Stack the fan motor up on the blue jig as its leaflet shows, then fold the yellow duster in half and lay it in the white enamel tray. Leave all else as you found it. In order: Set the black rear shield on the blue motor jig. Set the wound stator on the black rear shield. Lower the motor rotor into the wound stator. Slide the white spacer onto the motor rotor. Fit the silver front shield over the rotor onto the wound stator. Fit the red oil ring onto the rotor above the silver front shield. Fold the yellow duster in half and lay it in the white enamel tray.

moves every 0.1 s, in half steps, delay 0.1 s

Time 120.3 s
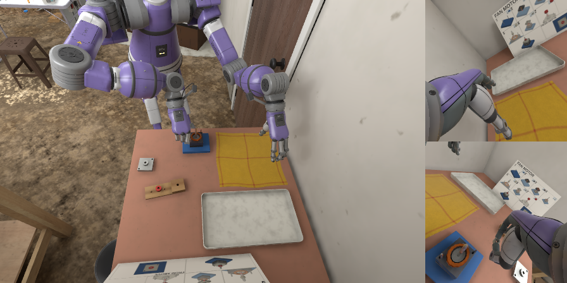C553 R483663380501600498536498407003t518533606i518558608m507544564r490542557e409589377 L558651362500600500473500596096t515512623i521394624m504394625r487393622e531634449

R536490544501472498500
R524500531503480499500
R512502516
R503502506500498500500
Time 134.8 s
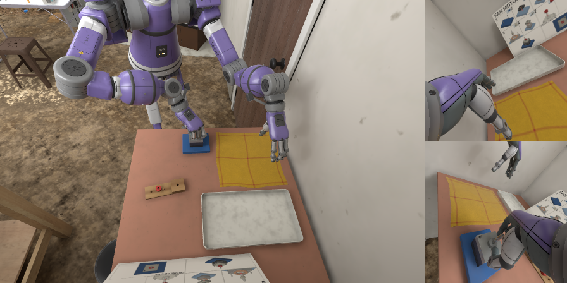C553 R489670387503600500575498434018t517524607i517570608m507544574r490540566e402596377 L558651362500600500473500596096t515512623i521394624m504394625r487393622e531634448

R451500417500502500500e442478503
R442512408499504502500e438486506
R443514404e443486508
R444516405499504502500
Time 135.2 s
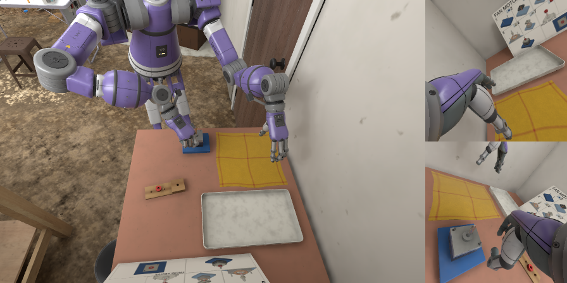C553 R479670371502600500573498432018t517523607i517570608m507544574r490540566e390592378 L558651362500600500473500596096t515512623i521394624m504394625r487393622e531634448

R444522405
R443524406500504500500
R443526404498504499500e479496505
R444528409
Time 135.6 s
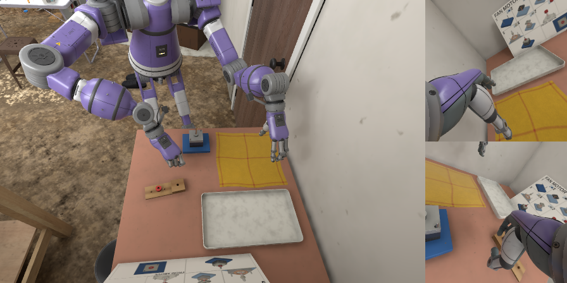C553 R468675351502600500572498430018t517523607i517570608m507544574r490540566e383592380 L558651362500600500473500596096t515512623i521394624m504394625r487393622e531634448

R452528420499504502500
R460526431
R474524455
R482520470
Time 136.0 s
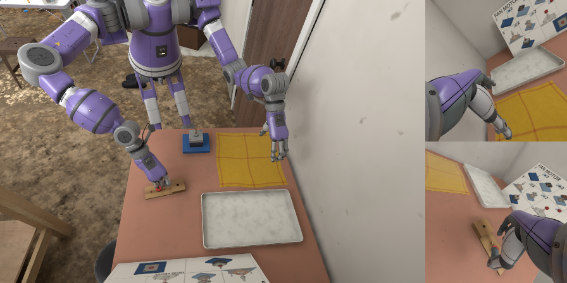C553 R458680335501600499570499429018t517523607i517570608m507544574r490540566e384592379 L558651362500600500473500596096t515512623i521394624m504394625r487393622e531635448

R493512487
hold
hold
R500500500
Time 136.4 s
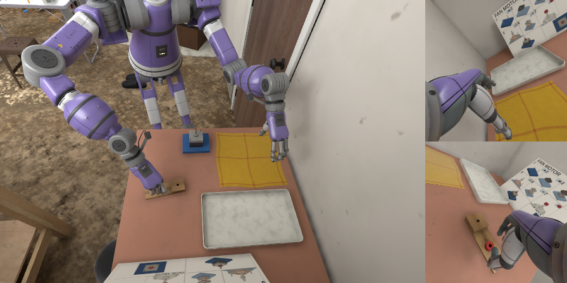C553 R457683332501600499570498429018t517523607i517570608m507544574r490540566e385593379 L558651362500600500473500596096t515512623i521394624m504394625r487393622e531635448

R498502499
R500514500500502500500
R499526502
R499532502
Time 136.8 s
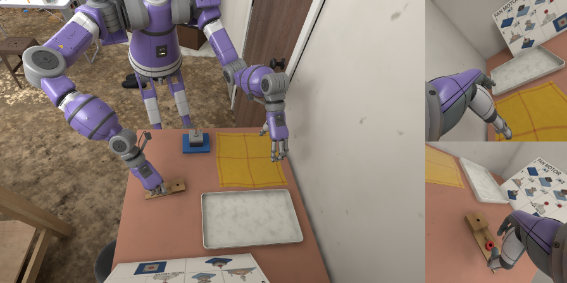C553 R457685333501600499570499428018t517523607i517570608m507544574r490540566e385595379 L558651362500600500473500596096t515512623i521394624m504394625r487393622e531635448

R500530500
R502526501498500499500
R502520501
hold
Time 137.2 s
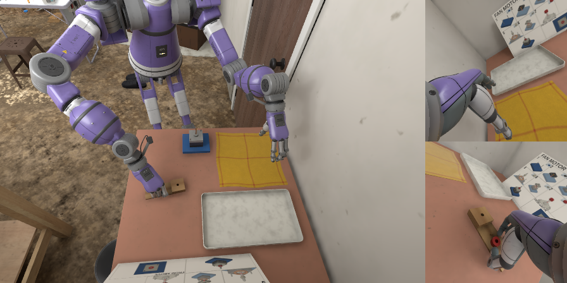C553 R457691333501600498570498428018t517523607i517570608m507544574r490540566e386599380 L558651362500600500473500596096t515512623i521394624m504394625r487393622e531635448

hold
hold
Rt501505500i501495500
hold
Ri500495500
